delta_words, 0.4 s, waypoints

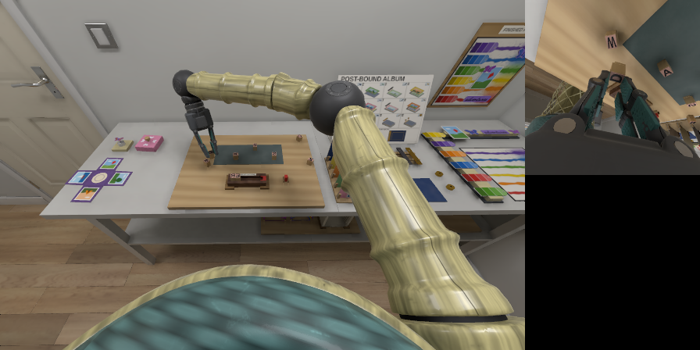R -198 482 559, 21 90 -37, 88 -2 47, 21. Camera 601, 0 74 67, 100 0 0

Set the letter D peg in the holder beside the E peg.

R right 65 near 33 tipnear 1 ccw 29 tipright 1 close 21
